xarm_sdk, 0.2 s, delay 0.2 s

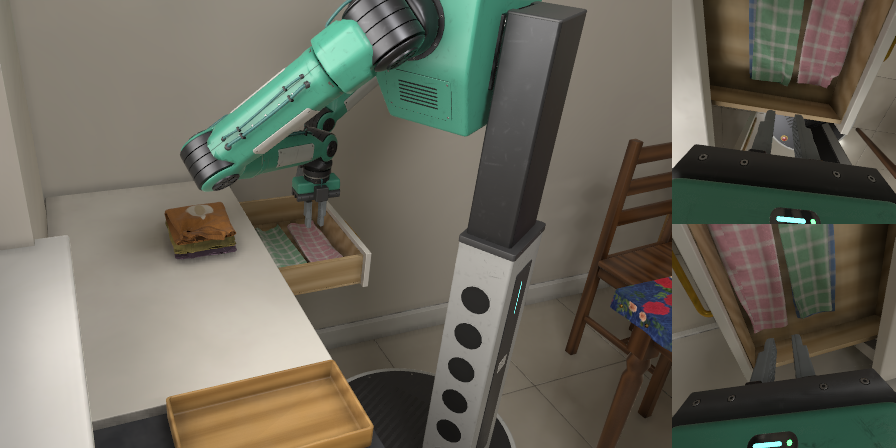R 520 -139 817, 15 10 -98, 55 82 16, 20. L 346 37 838, -1 0 -100, -53 -85 0, 23. Base. Camera -490 1203 1633, 48 -73 -49, -81 -58 7
right.set_servo_cartesian([519.9, -139.4, 817.1, 170.6, 3.9, 145.8])
right.set_gripper_position(158)
left.set_servo_cartesian([345.8, 37.0, 838.0, 179.9, 0.5, -32.2])
left.set_gripper_position(177)
base.move(0.0, 0.0, 0.0)

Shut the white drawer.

right.set_servo_cartesian([457.6, -161.5, 810.7, 155.6, 8.0, 141.4])
right.set_gripper_position(181)
left.set_servo_cartesian([341.8, 77.5, 858.8, 179.9, 0.5, -32.2])
left.set_gripper_position(215)
base.move(-0.1, 0.0, 0.0)
